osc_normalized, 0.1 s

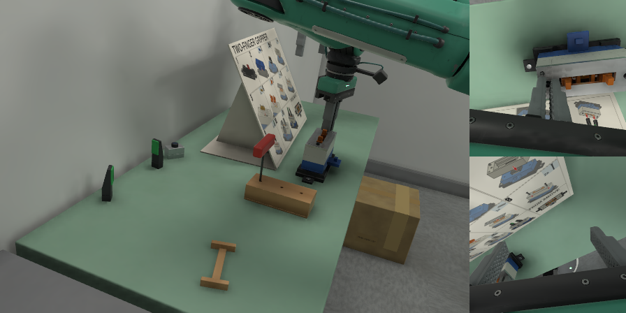R 658 -127 1029, 0 0 -100, 0 -100 0, 110. L 476 36 894, 1 0 -100, -5 100 0, 6. Camera 27 927 1217, 58 -71 -41, -74 -67 12

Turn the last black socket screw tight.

[0.000, 0.000, 0.000, 0.000, 0.000, 0.000, -1.00, 0.000, 0.000, 0.000, 0.006, 0.000, -0.350, 1.00]
